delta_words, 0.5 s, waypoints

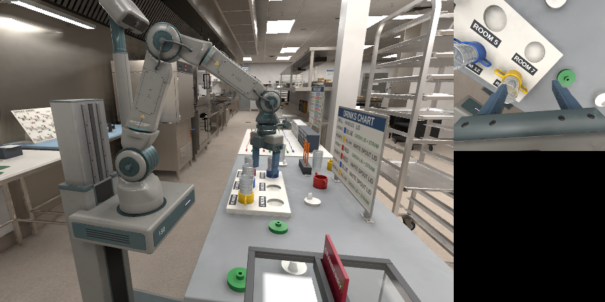R 130 262 759, -1 100 1, 58 1 -81, 79. Base. Camera 422, 0 26 97, 100 0 0

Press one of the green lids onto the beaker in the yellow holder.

R left 58 down 22 near 184 cw 10
